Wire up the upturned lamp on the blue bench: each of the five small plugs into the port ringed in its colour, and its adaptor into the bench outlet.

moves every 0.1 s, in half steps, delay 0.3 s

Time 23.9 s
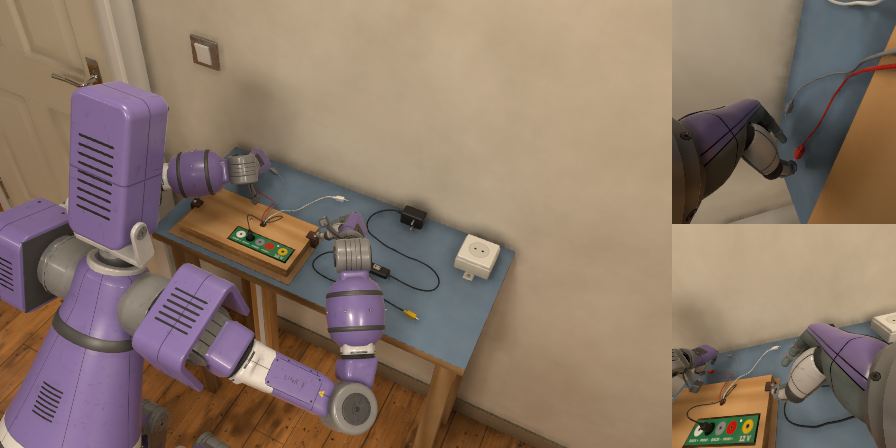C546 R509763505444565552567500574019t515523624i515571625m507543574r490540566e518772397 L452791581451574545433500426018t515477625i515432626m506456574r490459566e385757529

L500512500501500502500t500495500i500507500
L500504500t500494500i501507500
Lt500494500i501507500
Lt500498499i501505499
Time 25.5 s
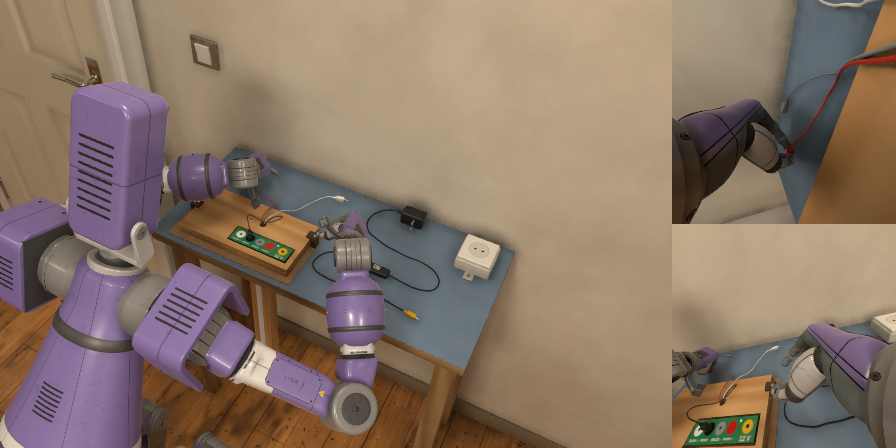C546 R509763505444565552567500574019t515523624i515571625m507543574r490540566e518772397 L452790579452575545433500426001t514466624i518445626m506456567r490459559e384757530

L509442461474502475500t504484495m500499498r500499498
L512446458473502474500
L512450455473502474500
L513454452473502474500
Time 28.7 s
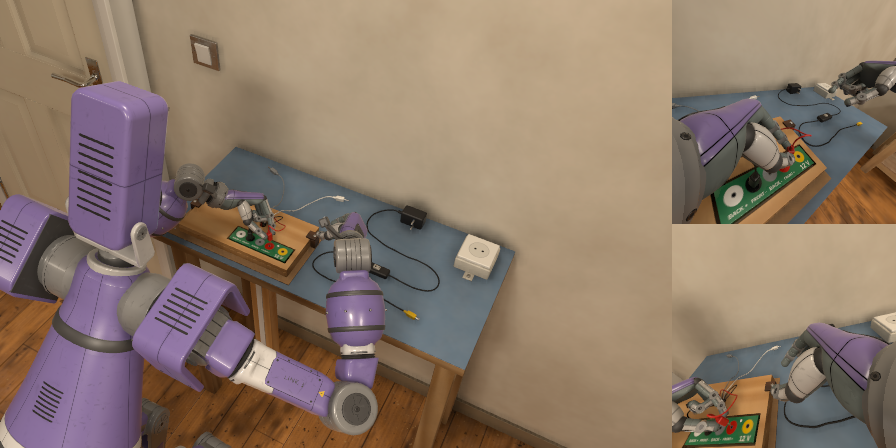C546 R509763505444565552567500574019t515523624i515571625m507543574r490540566e518772397 L472780517550568446427500432001t515466624i518445626m506455562r490456555e371793508

L502504499493500513500
L502508499487500523500
L503508501490502516500
L500510500
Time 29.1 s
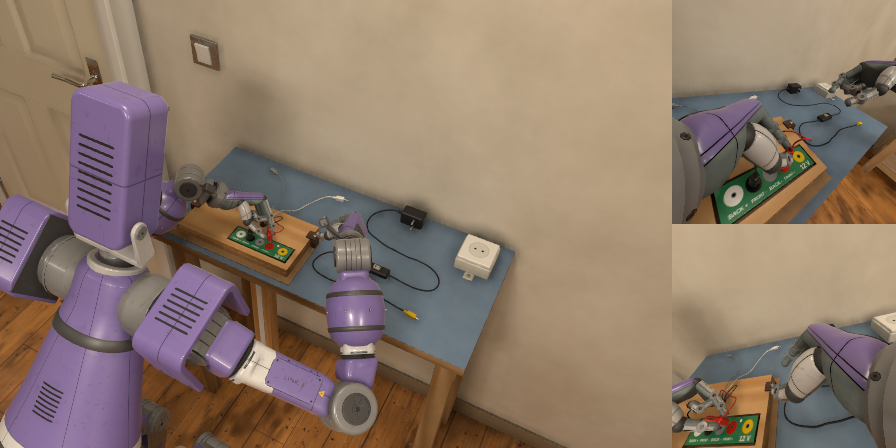C546 R509763505444565552567500574019t515523624i515571625m507543574r490540566e518772397 L472781517550568446427499432001t514466624i518445626m506455562r490456555e372792509

L498512501
L498512501
L500510500
L500510500
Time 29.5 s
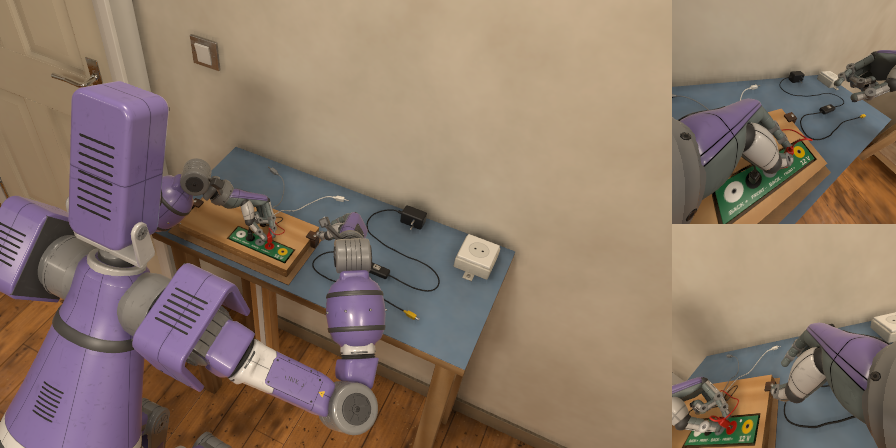C546 R509763505444565552567500574019t515523624i515571625m507543574r490540566e518772397 L472783517542569441427488433001t514466624i518445626m506455562r490456555e373790510

L500510500
hold
hold
hold
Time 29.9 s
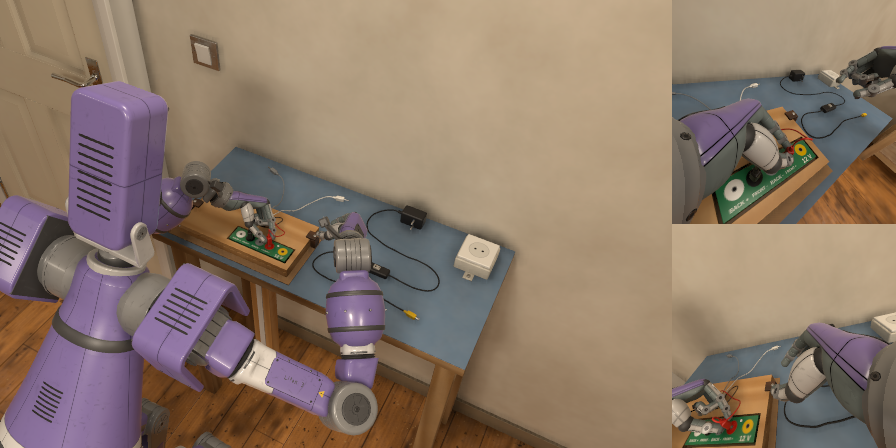C546 R509763504444565552567500574019t515523624i515571625m507543574r490540566e518772397 L472785517543569441427489433001t514466624i518445626m506455562r490456555e373791510

L499508498t504476491i503525488m500500501r500501501
L499512498t505466484i505534480
L498518496t505465483
L498524496i507534480
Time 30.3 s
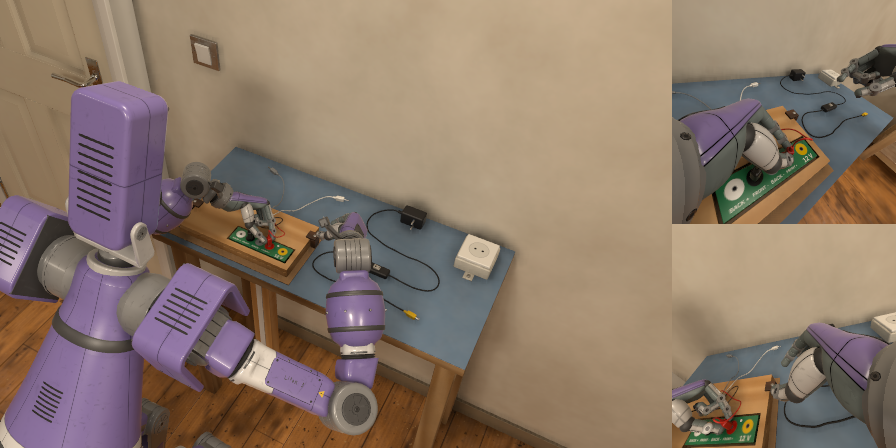C546 R509763504444565552567500574019t515523624i515571625m507543574r490540566e518772397 L472785517543569441427489433001t514466624i518445626m506455563r490457556e373791510

L497528495r500499499
L497528495
L495530494
L495532494
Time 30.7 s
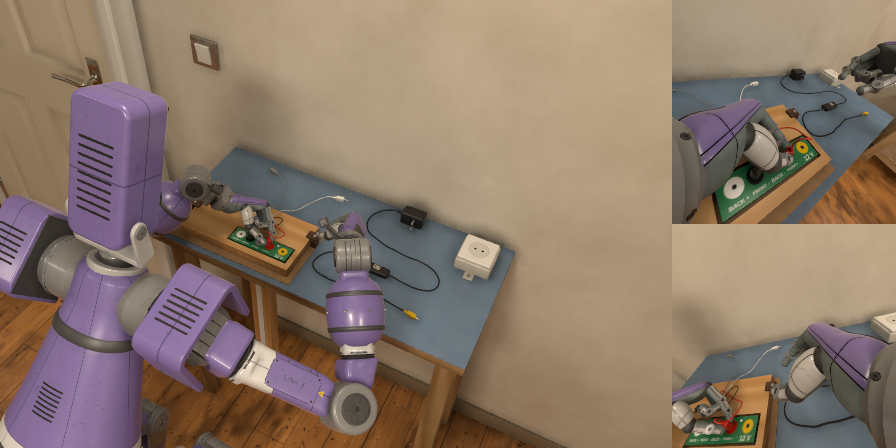C546 R509763504444565552567500574019t515523624i515571625m507543574r490540566e518772397 L472787517544568442427490433000t514465624i517446625m506455563r490457556e372792509

hold
hold
L500516496
L502506499
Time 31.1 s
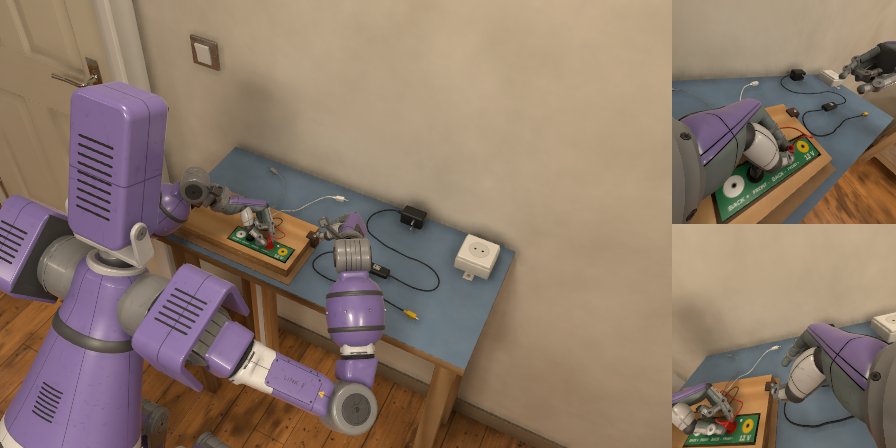C546 R509763504444565552567500574019t515523624i515571625m507543574r490540566e518772397 L471787517544568442427490433000t516465623i517445626m506455563r490456555e371793508

L502504499
Li507536479m500500499
hold
hold
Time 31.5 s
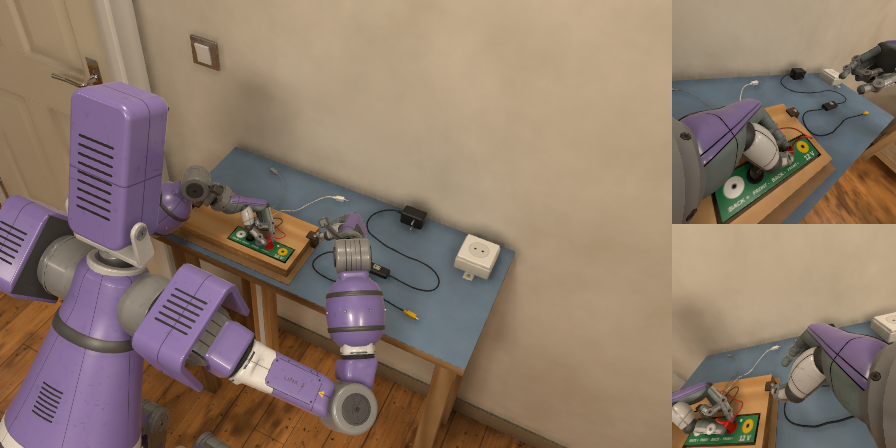C546 R509763504444565552567500574019t515523624i515571625m507543574r490540566e518772397 L472787517543569441427489433000t514465623i517445626m506455563r490456555e372792509

L500504500t504469486i506532482m500500501r500501501
L500502500t502485495i502514493m500499503r500502504
Lt501505500i499492499m500501508r500503507
L500500500t501512501i499484500m500502509r500501505
L499494503t501513501i499483500m500501507r500501506
L500484504i499489500m500501504r500501505
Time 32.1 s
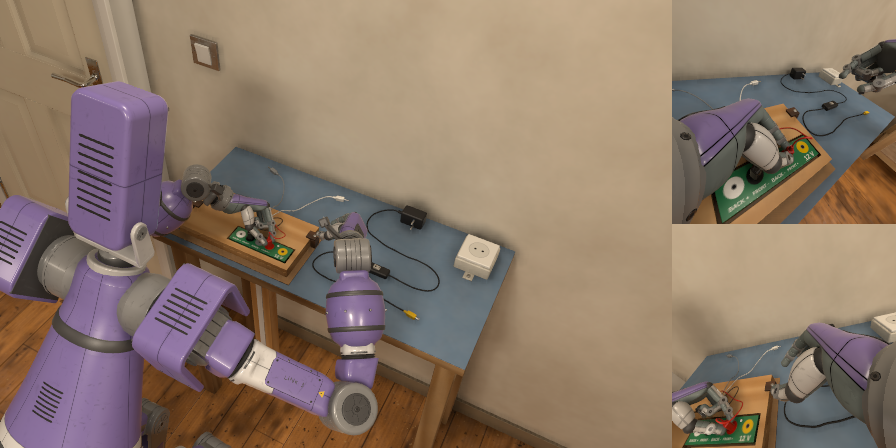C546 R509763504444565552567500574019t515523624i515571625m507543574r490540566e518772397 L472787517543569441427488433002t514466624i516443625m506455566r490459559e372792509

L497470511t500503500i500497500m500500502
L497458520504500503500i500501500
L496450531508500507500
L497448538513500511500
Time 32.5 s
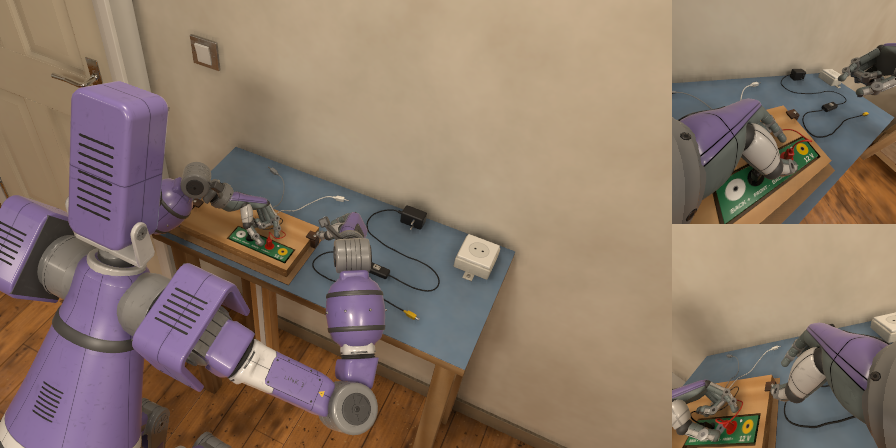C546 R509763505444565552567500574019t515523624i515571625m507543574r490540566e518772397 L471783518542569441427488433021t515478625i515428625m506457574r490460566e373790511

L498456544520502517500
L500466547526502520500
L502474551527502522500
L504480554528502524500
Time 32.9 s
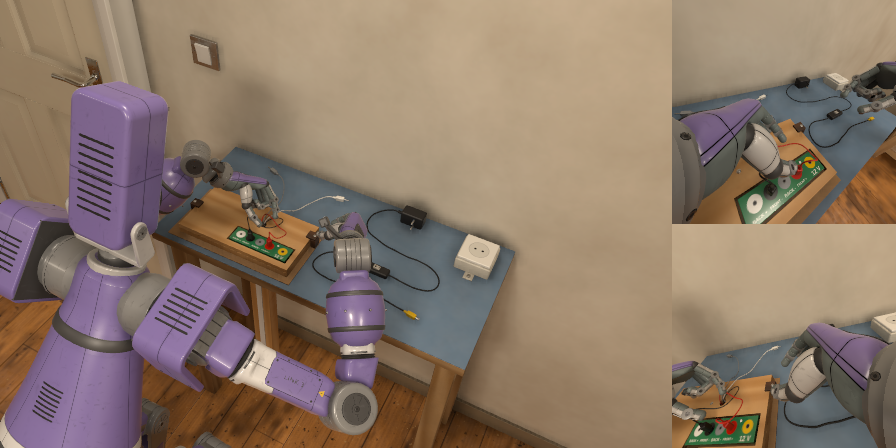C546 R509763505444565552568500574019t515523624i515571625m507543574r490540566e518772397 L470772528534580451427489432020t515478624i515429625m506457574r490460566e378780519

L503488557531502524500
L502494560531502524500
L503498562531502524500
L505502561530502523500
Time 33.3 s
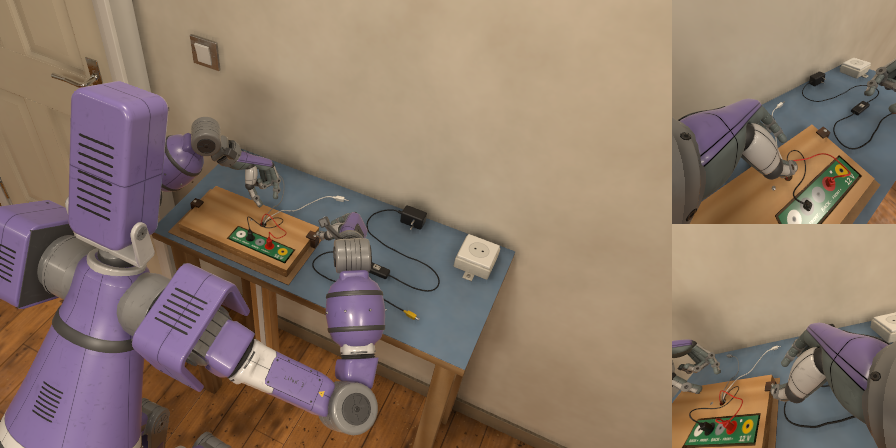C546 R509763505444565552568500574019t515523624i515571625m507543574r490540566e518772397 L470769541518594470428491431020t515478624i515429625m506457574r490460566e383767526

L505506565531504524500
L505512565531504524500
L504516563531502524500
L505520561530502523500
